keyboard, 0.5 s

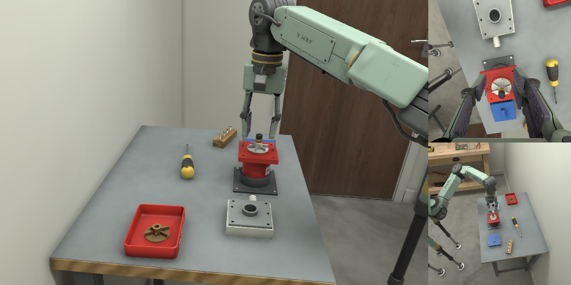R 115 303 719, 0 100 1, -96 0 28, 46. Base. Camera 473, 2 43 90, 100 -4 0

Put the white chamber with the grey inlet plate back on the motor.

> a17 f54 s90 k1 q8 z64
